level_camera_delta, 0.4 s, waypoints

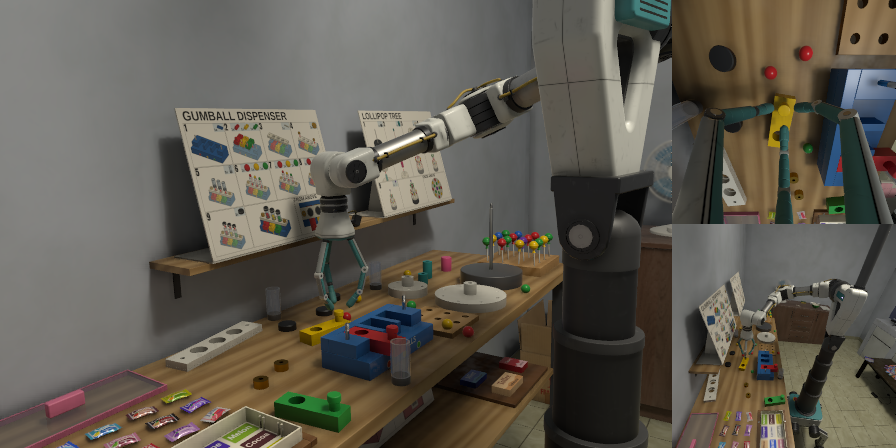R -10 366 1185, 0 100 0, 39 0 -92, 36, tips 0 -24 199, 21 12 200, -21 12 200. Base. Camera 1235, -1 16 99, 100 4 0

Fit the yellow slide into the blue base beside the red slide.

R500517501501499500499t500501500i499500500m501499500 B500500500
